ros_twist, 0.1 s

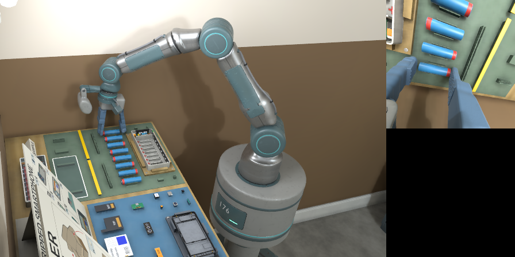R 428 -451 22, 12 -4 -99, 92 -37 13, 68. Base. Camera 1198 658 958, -63 -55 -55, -71 69 13

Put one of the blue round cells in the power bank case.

twist: {linear: {x: 0.003, y: -0.005, z: 0.003}, angular: {x: 0.00, y: 0.00, z: 0.00}}
gripper: {position: 0.060}
cmd_vel: {linear: {x: 0.000, y: 0.000}, angular: {z: 0.00}}
